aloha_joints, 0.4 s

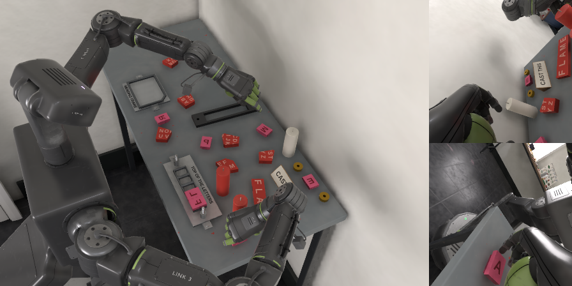R joints 84 49 -89 92 125 -103 -142, 384 -210 22, -1 34 -94, -100 -3 0, 39, tips 15 10 124, 16 83 125, 6 44 75, -10 40 66, -21 39 59. L joints 108 48 -104 101 94 -28 -20, 576 100 165, 50 -12 -86, -31 90 -30, 33, tips 15 -13 124, 15 -80 125, 6 -43 74, -10 -41 66, -21 -39 59. Torso joints 294. Base. Camera 78 -719 1116, 27 59 -76, 91 -42 0
[1.881, 0.830, -1.808, 1.756, 1.644, -0.490, -0.353, 0.35, 0.015, -0.013, 0.124, 0.015, -0.080, 0.125, 0.006, -0.043, 0.074, -0.010, -0.041, 0.066, -0.021, -0.039, 0.059, 1.470, 0.855, -1.555, 1.606, 2.174, -1.798, -2.474, 0.40, 0.015, 0.010, 0.124, 0.016, 0.083, 0.125, 0.006, 0.044, 0.075, -0.010, 0.040, 0.066, -0.021, 0.039, 0.059, 0.294, 0.000, 0.000, 0.000]

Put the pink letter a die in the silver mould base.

[1.881, 0.830, -1.808, 1.756, 1.644, -0.490, -0.353, 0.35, 0.016, -0.013, 0.124, 0.015, -0.080, 0.125, 0.006, -0.043, 0.074, -0.010, -0.041, 0.066, -0.021, -0.040, 0.059, 1.470, 0.856, -1.555, 1.607, 2.175, -1.797, -2.474, 0.11, 0.015, 0.025, 0.124, 0.016, 0.068, 0.125, 0.006, 0.044, 0.075, -0.010, 0.040, 0.065, -0.021, 0.039, 0.059, 0.294, 0.000, 0.000, 0.000]
